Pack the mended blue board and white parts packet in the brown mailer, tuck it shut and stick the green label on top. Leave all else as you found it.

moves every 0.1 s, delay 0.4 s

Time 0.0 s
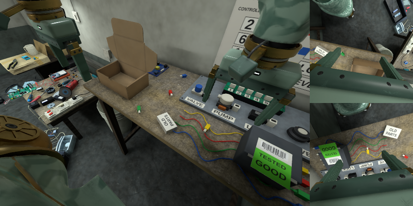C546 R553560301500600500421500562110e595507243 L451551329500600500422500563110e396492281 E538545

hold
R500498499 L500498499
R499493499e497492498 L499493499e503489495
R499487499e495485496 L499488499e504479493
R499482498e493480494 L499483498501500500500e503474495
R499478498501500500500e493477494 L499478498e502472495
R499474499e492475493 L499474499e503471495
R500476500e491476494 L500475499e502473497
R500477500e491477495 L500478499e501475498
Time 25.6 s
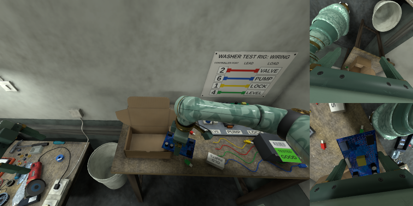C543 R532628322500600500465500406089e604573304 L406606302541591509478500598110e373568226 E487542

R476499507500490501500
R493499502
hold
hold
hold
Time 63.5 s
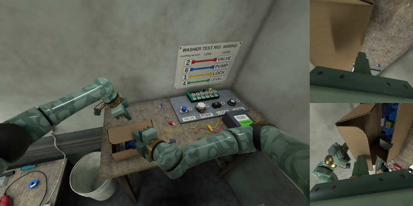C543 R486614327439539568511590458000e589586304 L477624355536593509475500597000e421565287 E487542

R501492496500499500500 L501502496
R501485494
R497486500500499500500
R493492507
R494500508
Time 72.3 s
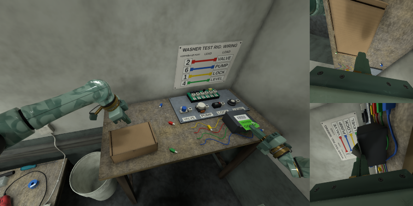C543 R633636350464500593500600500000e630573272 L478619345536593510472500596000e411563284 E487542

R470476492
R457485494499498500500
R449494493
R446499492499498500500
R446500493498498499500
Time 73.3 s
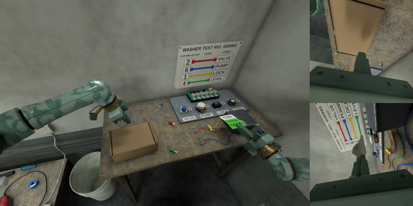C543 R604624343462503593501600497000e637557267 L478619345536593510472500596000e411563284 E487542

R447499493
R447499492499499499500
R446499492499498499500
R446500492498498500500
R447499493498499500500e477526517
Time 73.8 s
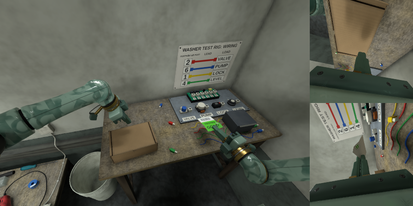C543 R574624340460505592501600495000e634563272 L478619345536593510472500596000e411563284 E487542

R447499493498499500500e473526518
R447499492e470528516
R447499492499499500500e467528515
R447499492498498499500
R447499493
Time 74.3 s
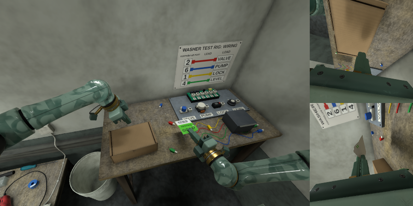C543 R544624337459508591502600492000e624577280 L478619345536593510472500596000e411563284 E487542

R447499493499499500500
R447499492498499500500e456522509
R447499492e454518508
R447499492498498499500e453516505
R451499493e457513502
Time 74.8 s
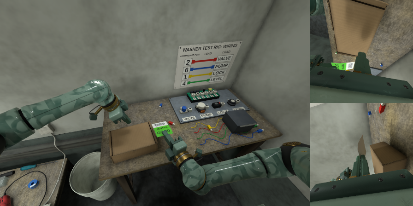C543 R515624333457511589503599490000e605592288 L478619345536593510472500596000e411563284 E487542

R470499495e473507501
R491499498
hold
hold
hold
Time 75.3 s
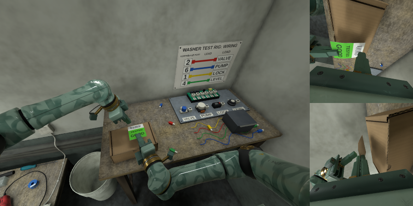C543 R486624330455514588504599487000e580603291 L478619345536593510472500596000e411563284 E487542

hold
hold
hold
hold
hold
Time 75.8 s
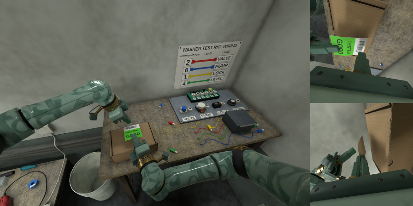C543 R483624330455514588504599487000e578603292 L478619345536593510472500596000e411563284 E487542

R500509500497500499500
R501518499493500498500 L500503499
R501522499492500498500 L500523499
R500520499493500498500 L500541500
R500512499 L500539500
L499526499
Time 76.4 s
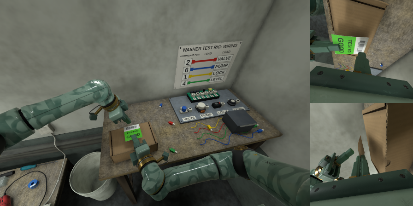C543 R483627330455517588505598484000e578603291 L478619345536593510472500596000e411563284 E487542

R501500499499500500500 L500515498
R500499499499500500514 L500508499
R500497499 L499505500
R500496499
R500497500
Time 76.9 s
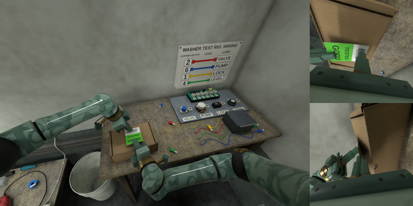C543 R484633329456525586507597476000e577604290 L478635345536593510472500596000e414571282 E487542

R501498499
R507496489
R514492480e514501494 L500504499
R524488487e523495498 L500498497
R533486500e533488502 L502493493
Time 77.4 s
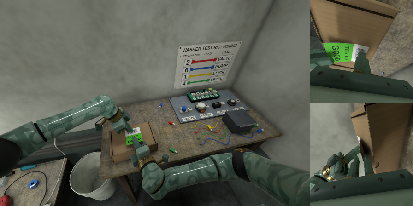C543 R483632329456526586507597475014e577604291 L478635345537592511472500596000e414572282 E487542

R537484506501500500500 L505493484
R538484507 L507500477
R537484507 L505507484
R534485507 L501510494
R521491505e520484501 L500507499
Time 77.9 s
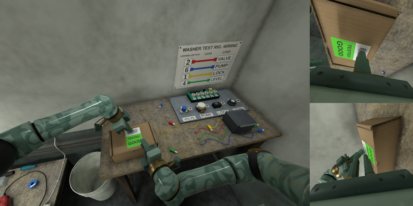C543 R496626324455526586507596475014e588602289 L479633342536593511472500596000e413571281 E487542

R507497502500500500500 L500504499
L501498497
L502492492e495492501
L506493483
L508500476
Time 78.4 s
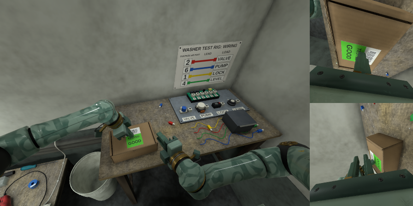C543 R512620327455525586507597475014e605591289 L480636338536593511472499596000e410573280 E487542

L504508483
L501510494
L501507499
hold
R500500500
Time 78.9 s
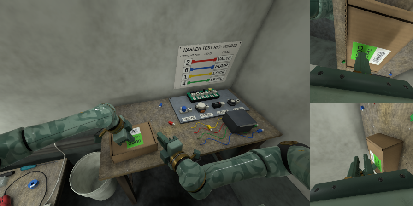C543 R512620327455525586507597475014e606591289 L482635330536593511472500596000e407571278 E487542

hold
hold
R500500500500500500540 L497485497499500500540
R500500500500500500540 L491467492499500500540
R500499499500500500528 L480464484500500500540
R500499499 L470473475500500500521
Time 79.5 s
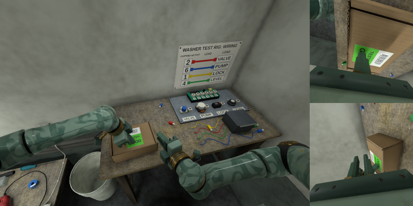C543 R512620327455526586507597475014e606591289 L482636329536593511472500596000e407572278 E487542

L466477472
L465478471
L465479471
L468480473
L480487483
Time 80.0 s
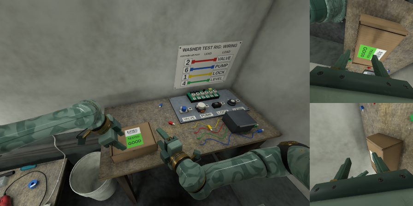C543 R512620327455526586507597475060e606591289 L472622321536593511472500596060e396565273 E487542

L493496494
hold
hold
hold
hold
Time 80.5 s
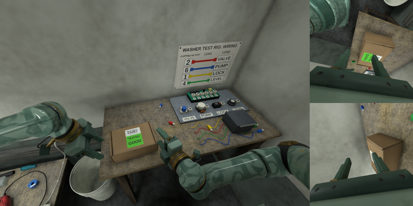C543 R512620327455526586508597475060e606591289 L457613309536593511472500596060e381558258 E487542

L500499500
hold
hold
hold
hold
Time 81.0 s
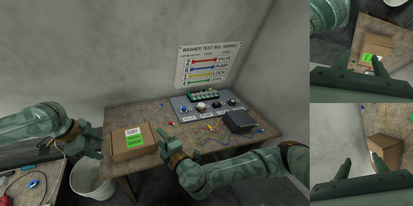C543 R512620327455526586507597475060e606591289 L457613309536593510472500596060e381557257 E487542

hold
hold
hold
hold
hold
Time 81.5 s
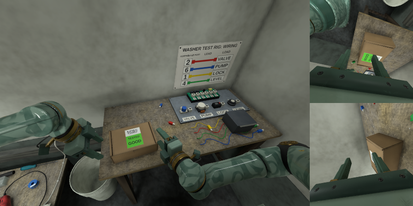C543 R512620327455526586507597475060e606591289 L457613309536593510472500596060e381557257 E487542

done
